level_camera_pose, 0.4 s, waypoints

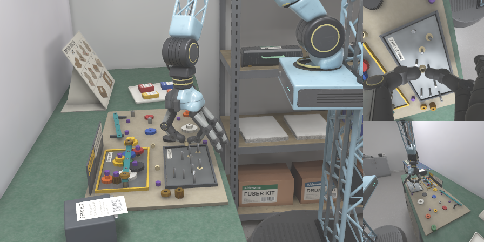R -2 561 1228, 3 100 -1, 94 -4 -35, 7, tips 0 -18 158, 30 109 168, 0 12 161, -30 109 168. Base. Camera 639, -1 37 93, 100 3 0
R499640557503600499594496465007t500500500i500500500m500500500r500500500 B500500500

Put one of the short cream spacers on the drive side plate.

R508642543503600499599496483000t500502499i500501500m500497498r500501500
